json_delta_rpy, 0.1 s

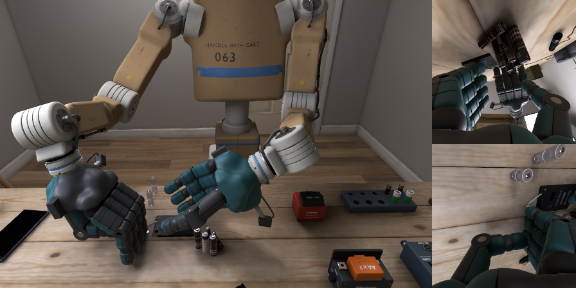R 659 -311 19, 12 25 -96, 2 97 25, 1, tips 0 30 144, 43 57 185, 14 57 185, -14 57 185, -43 57 185. L 634 -159 76, 10 -87 -49, 95 -6 30, 78, tips 0 54 180, 43 -50 184, 14 -50 184, -14 -50 184, -43 -50 184. Camera 1053 -69 461, -88 -2 -48, -1 100 -3

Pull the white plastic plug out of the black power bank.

{"right": {"position": {"x": 0.0, "y": -0.1, "z": 0.0}, "grip": 0.00}, "left": {"position": {"x": -0.3, "y": 0.2, "z": 0.3}, "grip": 0.52}}
